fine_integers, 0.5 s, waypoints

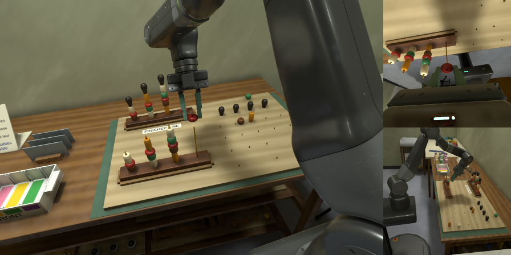R 500 136 192, -49 8 -87, -17 -99 0, 31. Base. Camera 16 243 533, 77 -16 -61, -27 -96 -9
50048,13645,19173,-29859,2490,7989,3083,0,0,0

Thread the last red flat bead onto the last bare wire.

47811,13936,18579,-29857,2483,7985,2693,-4,-4,0
